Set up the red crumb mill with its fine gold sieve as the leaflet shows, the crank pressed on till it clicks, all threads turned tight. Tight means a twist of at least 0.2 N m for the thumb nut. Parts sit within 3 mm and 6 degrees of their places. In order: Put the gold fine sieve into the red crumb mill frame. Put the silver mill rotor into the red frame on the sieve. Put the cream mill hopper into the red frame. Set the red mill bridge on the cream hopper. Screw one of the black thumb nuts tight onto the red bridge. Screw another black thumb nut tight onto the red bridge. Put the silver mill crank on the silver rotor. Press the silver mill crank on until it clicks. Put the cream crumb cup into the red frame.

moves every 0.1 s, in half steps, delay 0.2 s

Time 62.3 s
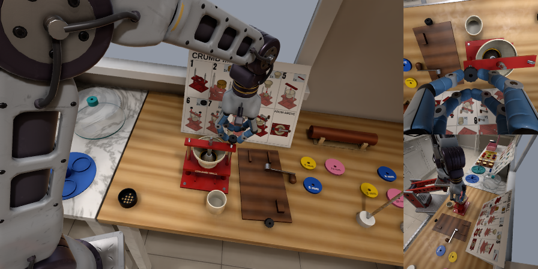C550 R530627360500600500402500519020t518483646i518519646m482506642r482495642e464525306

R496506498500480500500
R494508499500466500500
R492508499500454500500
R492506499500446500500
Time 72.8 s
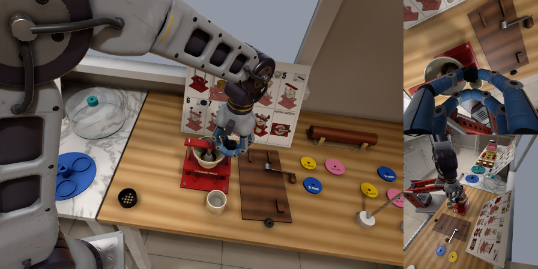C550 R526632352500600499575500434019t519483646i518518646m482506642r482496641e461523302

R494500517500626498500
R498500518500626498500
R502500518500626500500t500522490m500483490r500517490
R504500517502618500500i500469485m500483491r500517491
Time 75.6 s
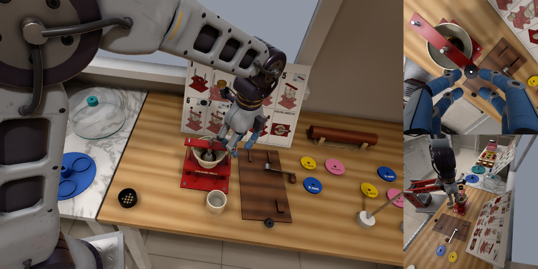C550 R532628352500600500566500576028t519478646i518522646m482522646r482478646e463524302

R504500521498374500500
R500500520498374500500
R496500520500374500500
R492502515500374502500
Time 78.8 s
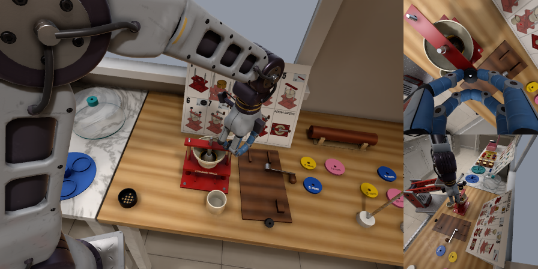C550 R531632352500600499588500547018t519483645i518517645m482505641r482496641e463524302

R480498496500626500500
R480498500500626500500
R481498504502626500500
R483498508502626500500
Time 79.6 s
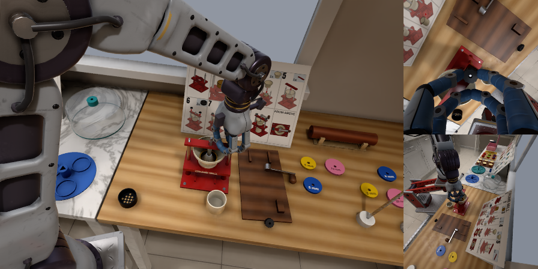C550 R525632354500600499530499405018t519483645i518517645m482505641r482496641e461523302

R500498518502626500500
R502498516500618500500
R501498512500578500500
hold
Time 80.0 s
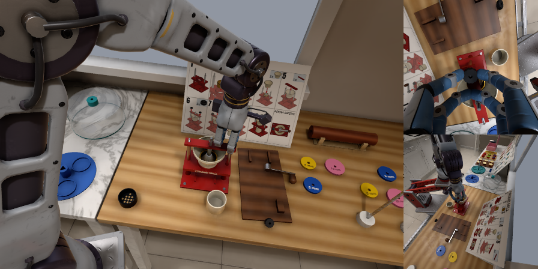C550 R525632357500600499447499415018t519483645i518517645m482505641r482496641e462524304

hold
R496498502500500500500
Rt499534481i501452466
Ri501452466
R496498502500494500500t499518492i501472487m500482490r500518490
R494498501500488500500t501500500i500499500m500499500r500501500
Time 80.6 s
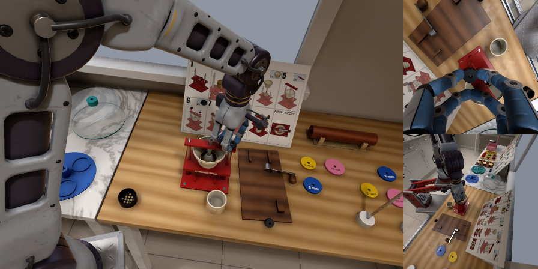C550 R526632358500600499435499424018t519483645i518517645m482505641r482496641e462524305

R492494497500460500500i500501500m500501500r500499500
R491488491500418500500t500500499
R492484485500384500500t499501499i500500499
R496484481500374500500t499500499m500500499r500500499
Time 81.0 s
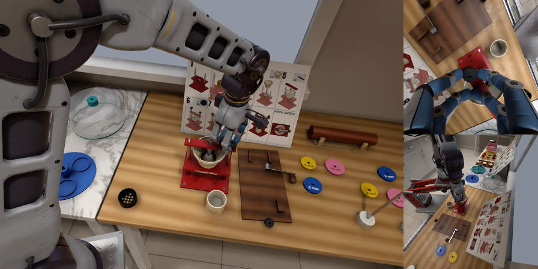C550 R525631357500600499450499413024t520480646i518520646m482507642r482493642e461523304

R502488480500374500500i500501500
R506494481498374500500t500498501m500506502r500494502
R508498483498374500500i500502501m500511504r500489504
R512500485498374500500m500512504r500488504
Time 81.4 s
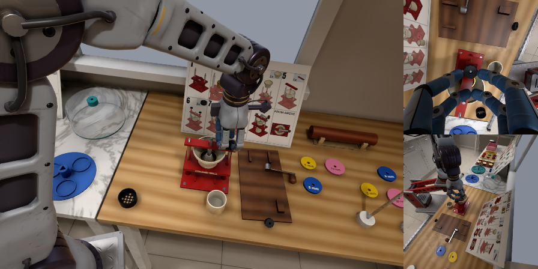C550 R525628354500600500533500406024t519480645i518520646m482508641r482493641e459522301

R515500490500374502500t499499501i500502501m500509503r500491503
R519500494500374502500m500505502r500494502
R519500496500374500500i500501500m500503501
R520500500500374500500
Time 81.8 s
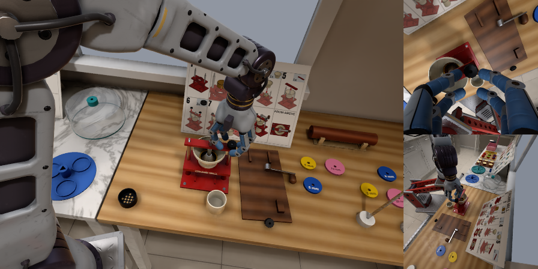C550 R527628351500600499594500466027t519478646i518521647m482520646r482481646e460523301

R520500504498374500500
R517500510498374500500
R513500511500374500500
R512500515500374500500
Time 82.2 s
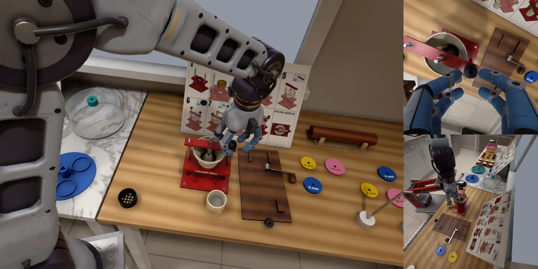C550 R531628351500600499587500550028t518478647i518522647m482522646r482478646e463524302

R508500517500374500500
R504500521498374500500
R500500520498374500500
R496500518500374502500
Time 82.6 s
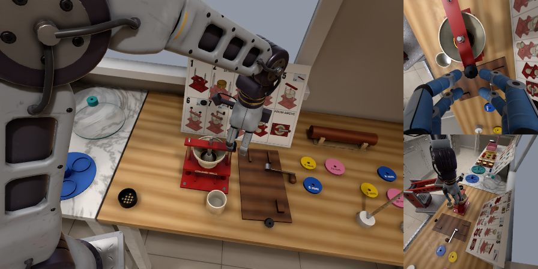C550 R533628354500600500517500599028t518478647i518522647m482522646r482478646e465525304

R492502515500374502500
R488506515500374500500
R485508512500374500500
R483510508500374500500
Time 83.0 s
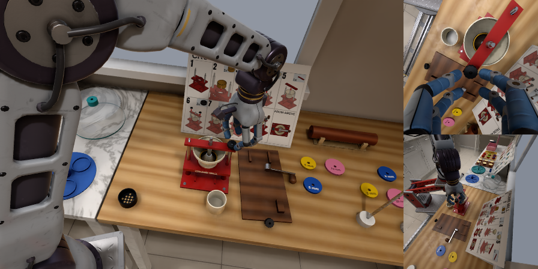C550 R532628358500600499435500576028t518478647i518522647m482522646r482478646e465525306

R481512506500374500500
R480512502500374500500
R484508498498400500500
R492504497500446500500
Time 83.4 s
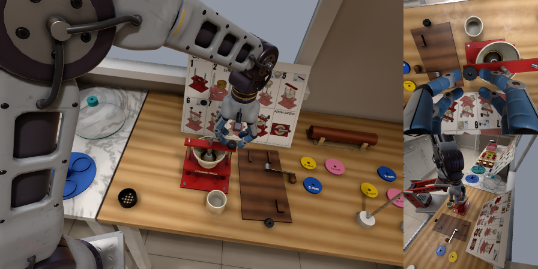C550 R529631360500600500400500498028t518478647i518522647m482522646r482478646e464525306

R498500500500484500500
hold
hold
R502500500500508500500t500502500i500498500m500499500r500501500
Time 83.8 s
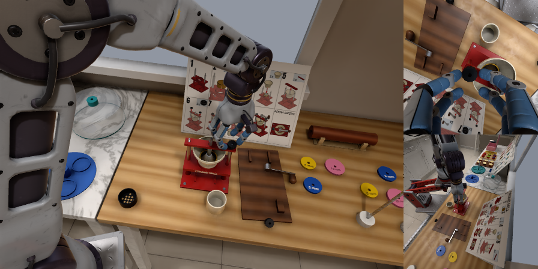C550 R527631359500600499407500464028t518478647i518522647m482522646r482478646e463525306

R504500500500522500500t500505500i500495500m500496500r500505500
R510500501500562500500
R516500500500600500500t501500500i500496500m500496500
R518502498500620500500t500508497i500490496m500491497r500509497
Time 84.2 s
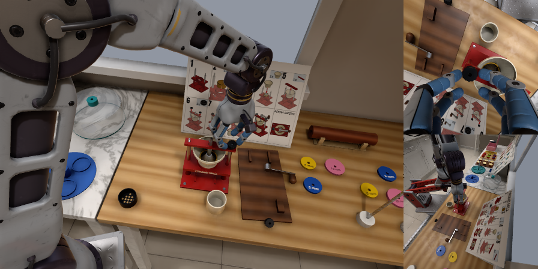C550 R528631360500600499403500474024t518480647i518520647m482520646r482481646e464525306

R517500494500624500500t500522490i500470485m500472486r500528486
R517500492500626498500t500534481i500456471m500459473r500541472
R515498488500628498500t500535480i500454469r500534475
R512498485502626498500t500533482i500456472m500471481r500529480
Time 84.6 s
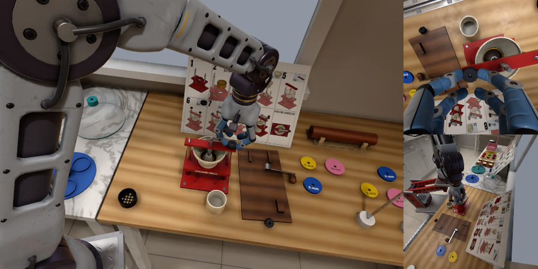C550 R531631359500600499415500553020t518481646i518517646m482506641r482495641e466526306

R510498485502626498500t500531483i500457473m500473482r500527482
R506498483500626500500t500529485i500459475m500474484r500526484
R502498482500626500500t500528486i500460477m500476485r500525485
R498498482500626500500t500527486i500461478m500477486r500524485
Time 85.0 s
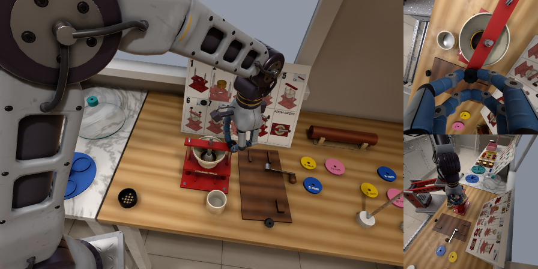C550 R533632356500600499487501599019t519483646i518517646m482505641r482495641e466525305

R494498481500626498500t500526487i500463479m500478487r500522486
R490498483500626498500t500525488i500464480m500479488r500521487
R485498486500626498500t499524489i500465481m500480489r500520488
R483498490500626500500i501465482m500481489r500519489
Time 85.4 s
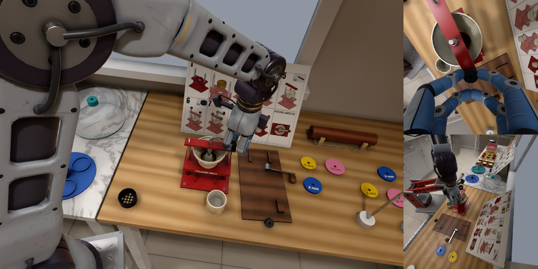C550 R532632352500600499568501573019t519483646i518518646m482505641r482495641e464524303

R483498492500626500500t499523489i501466482
R480498496500626500500t500523490i501467483m500482490r500518490
R480498500502626500500t500522491i501468484m500483491r500517491
R481498504502626500500i501468484
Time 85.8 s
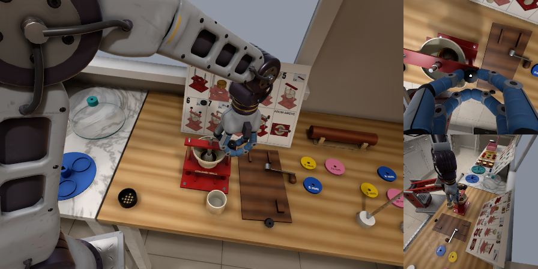C550 R529632351500600499600500494019t518482646i518518646m482505641r482495642e462523302

R483498508500626500500t500521491i501469485m500484492r500516491
R485498512500626500500t500520491i501471486m500486493r500514492
R488498515500626500500t500518492i501474488m500489494r500512494
R492498515500626500500t499517493i501475489m500490495r500510495
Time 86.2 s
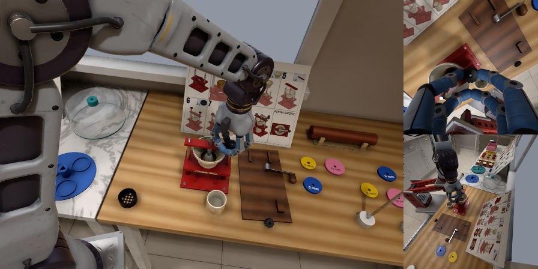C550 R526631353500600499559500420020t519482646i518518646m482506642r482495642e461523302

R496498518500626500500t499516494i501477490m500491496r500509496
R500498518500626500500i501477490m500492496r500508496
R502498516500618500500t500516494i501478491
R501498512500578500500t500515494i501479492m500493497r500507497
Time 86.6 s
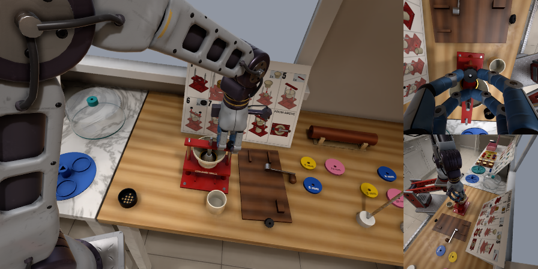C550 R525631356500600499476499403020t518482647i518518646m482506642r482495642e461524304

Rt500514494i501480492m500494497r500506497
R496500502500506500500t500514495i501481493m500495498
R496500502t500513495i501481493r500505498
Ri501482493m500496498r500504498
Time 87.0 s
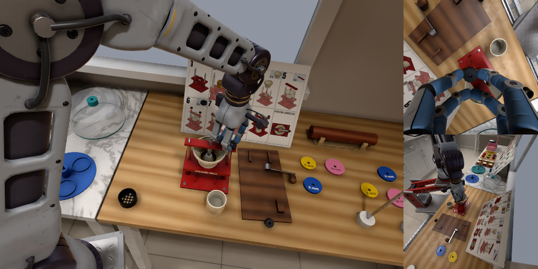C550 R526631358500600499436499423020t518481647i518518647m482506642r482494642e462524305

R496498502500494500500t500507498i501491497m500498499r500502499
R496500500500488500500t499500500i500499500m500499500r500501500
R494496497500460500500t500499500i500501500m500501500r500499500
R491488491500418500500
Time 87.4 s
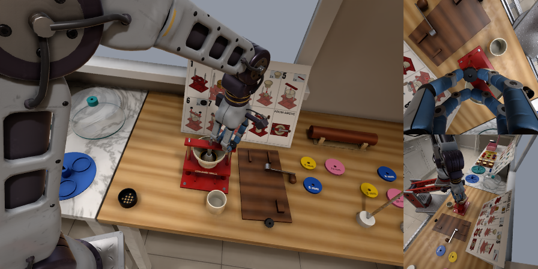C550 R526631358500600499437499422021t519481647i518518647m482507642r482494643e462524304

R492482485500386500500t500500499i500501500m500501500r500499500
R496482479500374500500t500499500m500501500r500499500
R502490480498374502500t500497500i500503500m500506501r500494501
R506496481498374502500t500498500i500502500m500510502r500489502
